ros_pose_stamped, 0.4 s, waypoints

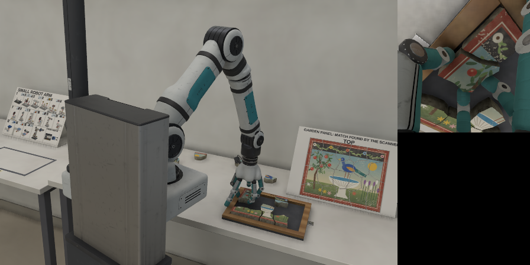R 514 -62 34, 1 0 -100, 7 -100 0, 45, tips 0 -31 146, 97 -32 142, 18 24 146, -18 25 147, -100 -32 140. Base. Camera -648 -639 746, 77 55 -33, 59 -80 5
pose: {position: {x: 0.5138, y: -0.0621, z: 0.0341}, orientation: {x: -0.999, y: -0.036, z: -0.007, w: 0.002}}
gripper: {position: 0.0449}
thumb: {thumb_x: 0.0000, thumb_y: -0.0306, thumb_z: 0.1462}
index: {index_x: 0.0972, index_y: -0.0319, index_z: 0.1418}
middle: {middle_x: 0.0176, middle_y: 0.0244, middle_z: 0.1462}
ring: {ring_x: -0.0182, ring_y: 0.0247, ring_z: 0.1465}
little: {little_x: -0.0999, little_y: -0.0323, little_z: 0.1401}
base: {forward: 0.0000, left: 0.0000, turn_left: 0.000}

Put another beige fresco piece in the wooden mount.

pose: {position: {x: 0.5138, y: -0.0621, z: 0.0343}, orientation: {x: -0.999, y: -0.036, z: -0.004, w: 0.005}}
gripper: {position: 0.0454}
thumb: {thumb_x: 0.0000, thumb_y: -0.0319, thumb_z: 0.1465}
index: {index_x: 0.0982, index_y: -0.0319, index_z: 0.1418}
middle: {middle_x: 0.0177, middle_y: 0.0254, middle_z: 0.1462}
ring: {ring_x: -0.0183, ring_y: 0.0257, ring_z: 0.1466}
little: {little_x: -0.1003, little_y: -0.0324, little_z: 0.1399}
base: {forward: 0.0000, left: 0.0000, turn_left: 0.001}
